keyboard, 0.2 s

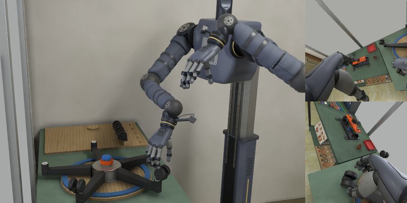R 51 639 1404, 5 100 0, -60 3 -80, 61, tips 15 9 124, 21 84 126, 4 84 125, -13 85 121, -27 87 109. L 157 288 1290, 0 100 0, 86 0 52, 96, tips 15 12 123, 21 -106 124, 4 -106 125, -13 -107 122, -28 -104 102. Base. Camera 796, 0 27 96, 100 -2 0

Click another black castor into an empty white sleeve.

R> r5 x1
